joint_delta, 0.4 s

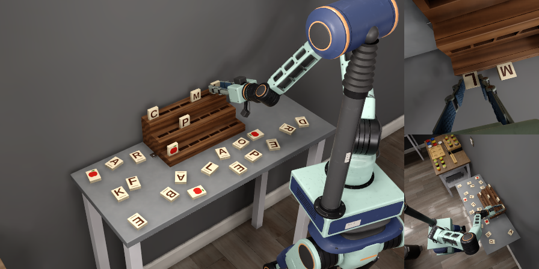R joints 27 54 53 127 11 -56 135, 633 199 149, 89 29 -36, -31 95 1, 39. Torso joints 383. Base. Camera -923 831 1245, 74 -27 -62, -34 -94 0

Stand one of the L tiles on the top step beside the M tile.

R500501499500499499500514
